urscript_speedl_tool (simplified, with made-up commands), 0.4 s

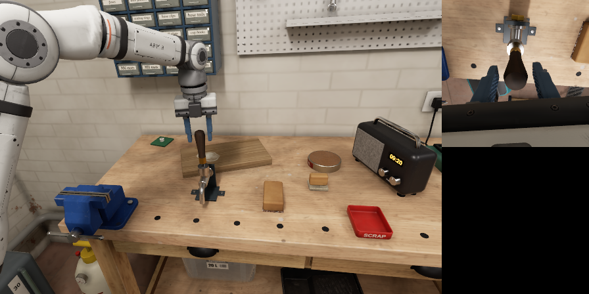R -82 329 670, 0 100 0, 100 0 2, 46. Camera 550, -3 48 88, 100 6 0

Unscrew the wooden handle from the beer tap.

speedl(in_tool([-0.001, 0.000, 0.008, 0.00, 0.00, 0.29]), a=5)
rq_move(148)
